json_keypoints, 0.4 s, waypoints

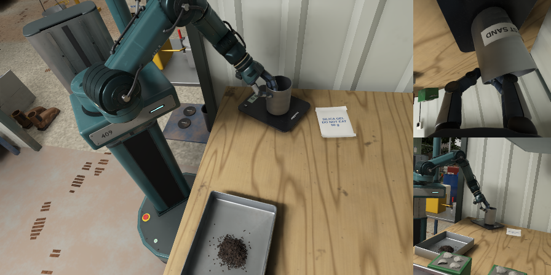R 219 471 122, 54 36 -76, -34 92 19, 0, tips 0 -7 121, 10 5 122, -10 7 123. Camera 724 59 704, -62 19 -76, 48 86 -18
{"arm": {"points": [153.7, 428.2, 213.1, 222.0, 462.3, 119.9, 215.2, 480.7, 123.8], "thumb": [0.0, -6.6, 121.3], "index": [9.7, 4.7, 122.5], "middle": [-9.7, 6.7, 123.2]}}

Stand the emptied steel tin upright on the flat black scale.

{"arm": {"points": [154.2, 426.4, 205.2, 222.6, 460.7, 112.1, 215.7, 479.3, 116.1], "thumb": [0.0, 13.7, 109.9], "index": [9.7, -16.1, 109.2], "middle": [-9.7, -12.1, 113.5]}}
